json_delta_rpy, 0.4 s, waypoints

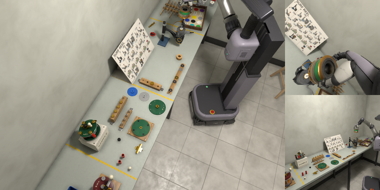R 436 -232 405, 0 -1 -100, 88 -48 0, 74, tips 13 -4 104, 20 83 105, 6 84 106, -9 36 47. Base. Camera 797 1096 1515, -2 -50 -87, -100 4 0

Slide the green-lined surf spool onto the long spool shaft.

{"arm": {"position": {"x": -0.5, "y": -7.3, "z": -110.5}, "rotation": {"roll": -3.1, "pitch": 1.8, "yaw": -0.1}, "grip": 0.73, "thumb": {"thumb_x": 1.3, "thumb_y": 24.3, "thumb_z": 0.8}, "index": {"index_x": -1.2, "index_y": -12.8, "index_z": 1.3}, "middle": {"middle_x": 0.3, "middle_y": -10.9, "middle_z": 0.3}, "ring": {"ring_x": 0.0, "ring_y": 0.0, "ring_z": -0.1}}}
